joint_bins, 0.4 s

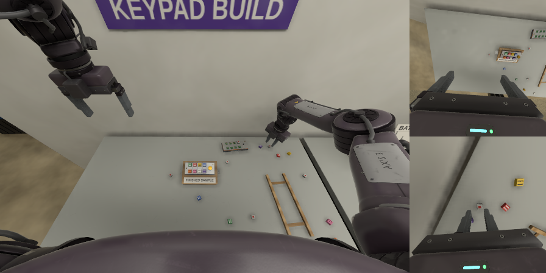R joints 84 31 -124 42 -59 23 -18, 603 -386 46, 0 0 -100, -81 -59 0, 29. L joints -17 141 35 109 -78 48 137, 431 275 432, 0 0 -100, 0 -100 0, 110. Torso joints 850. Base. Head 0 51. Camera 132 -1 695, 62 0 -78, 0 -100 0

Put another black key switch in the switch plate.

113 118 122 104 139 140 118 67 128 128 128 129 128 128 128 255 128 128 128 128 128 128
